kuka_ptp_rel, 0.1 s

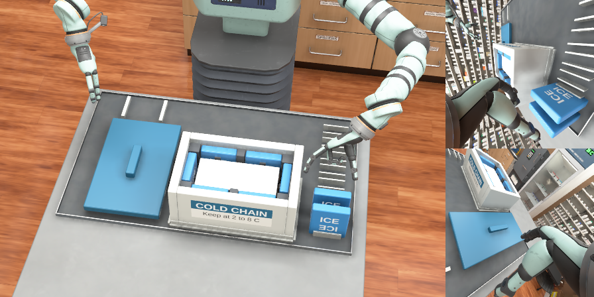R joints 62 103 -54 117 114 -56 23, 453 -347 203, 0 0 -100, 90 43 0, 81, tips 13 -16 101, 17 93 103, 3 95 103. L joints 57 64 -37 80 119 -68 -75, 621 302 162, 66 4 -75, 6 99 11, 64, tips 10 5 104, 16 -29 61, 3 -113 98. Torso joints 276. Base. Camera 1767 199 1579, -64 -10 -76, -15 99 0

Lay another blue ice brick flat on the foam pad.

R: PTP_REL {A1 -0.02, A2 0.02, A3 -0.01, A4 -0.01, A5 0.02, A6 0.03, A7 -0.05}
L: PTP_REL {A1 -1.34, A2 -0.37, A3 0.62, A4 -0.26, A5 -0.42, A6 1.24, A7 -1.72}
